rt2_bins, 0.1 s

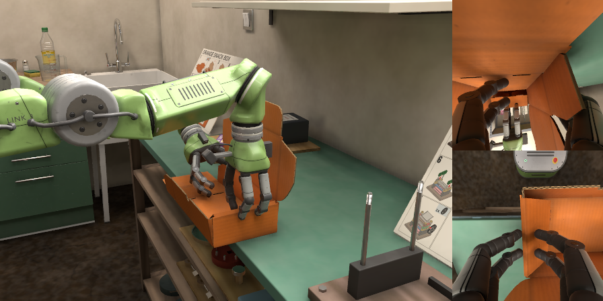R 556 -114 68, -1 0 -100, -2 100 0, 19, tips 19 -16 146, 18 19 145, -18 19 144, -18 -16 145. L 592 100 34, 17 -81 -56, 98 13 11, 62, tips 19 39 146, 18 -39 147, -18 -39 146, -18 39 146. Base. Camera 206 -845 470, 37 87 -32, 92 -39 -1

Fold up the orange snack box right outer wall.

0 128 128 128 128 128 128 222 128 128 128 128 128 128 128 128 128 128 128 128 128 128 128 128 128 128 122 128 128 128 128 128 128 128 128 128 128 128 128 128 128 128
